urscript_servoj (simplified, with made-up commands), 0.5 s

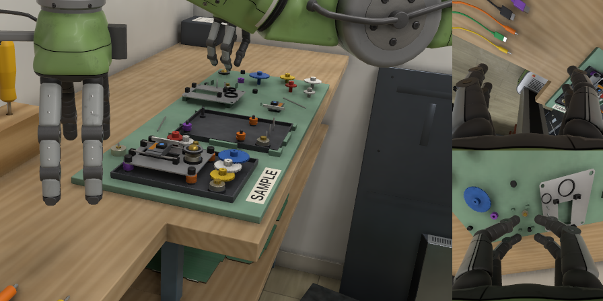R joints 12 3 48 63 128 139 33, 551 -290 82, 9 0 -100, 13 99 1, 23, tips 18 -20 147, 18 19 147, -18 19 146, -18 -20 147. L joints 30 -19 87 47 116 153 -154, 434 403 143, 0 0 -100, 51 -86 0, 126, tips 18 74 147, 18 -74 147, -18 -74 147, -18 74 147. Torso joints 744. Base. Camera 120 814 374, 32 -86 -40, -92 -38 6
right: servoj([0.2072, 0.0489, 0.8422, 1.0910, 2.2334, 2.4282, 0.5732])
right: rq_move(209)
right: set_thumb([0.018, -0.020, 0.147])
right: set_index([0.018, 0.019, 0.147])
right: set_middle([-0.018, 0.019, 0.146])
right: set_ring([-0.018, -0.020, 0.147])
left: servoj([0.5300, -0.3251, 1.5101, 0.8158, 2.0233, 2.6688, -2.6843])
left: rq_move(0)
left: set_thumb([0.018, 0.074, 0.147])
left: set_index([0.018, -0.074, 0.147])
left: set_middle([-0.018, -0.074, 0.147])
left: set_ring([-0.018, 0.074, 0.147])
set_torso([0.744])
set_base([0.000, 0.000, 0.0000])

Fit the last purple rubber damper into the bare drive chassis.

right: servoj([0.3542, 0.2696, 0.6496, 0.9192, 2.2972, 2.3056, 0.6259])
right: set_thumb([0.018, -0.019, 0.147])
right: set_ring([-0.018, -0.019, 0.147])
left: servoj([0.5309, -0.3259, 1.5111, 0.8157, 2.0229, 2.6688, -2.6854])
set_base([0.000, 0.000, 0.0001])
